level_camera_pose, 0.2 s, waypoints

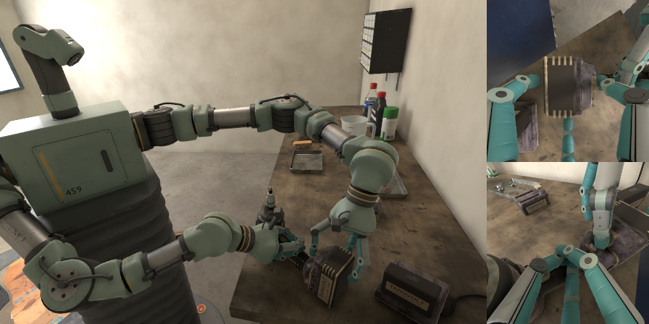R 88 512 490, 82 52 25, -5 49 -87, 7, tips 0 0 143, 8 -18 143, 15 0 137. L 167 494 432, -31 94 -17, -92 -25 30, 94, tips 0 54 147, 48 -28 147, -47 -27 146. Camera 596, -5 45 89, 99 11 0
R522628373582552525495549413007t500500500i500500500m500500500 L542624358469594483408475530094t500500500i500500500m500500500

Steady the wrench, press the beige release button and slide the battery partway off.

R521635370579557523491548413039t500520485i464500473m510486483 L542624358469594483408475530087t500499500i496502500m505503500
